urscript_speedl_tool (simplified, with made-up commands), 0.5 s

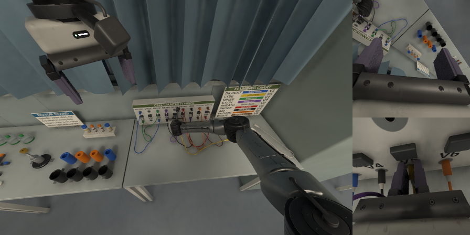R -10 660 582, -8 50 86, 100 0 9, 14. L -143 128 207, 0 100 0, -76 0 -65, 94. Base. Camera 725, 0 74 67, 100 0 0

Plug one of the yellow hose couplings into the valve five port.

right: speedl(in_tool([0.000, 0.001, -0.027, 0.00, 0.00, 0.00]), a=5)
right: rq_move(182)
left: speedl(in_tool([0.000, 0.000, 0.000, 0.00, 0.00, 0.00]), a=5)
left: rq_move(0)
set_base([0.000, 0.000, 0.000])
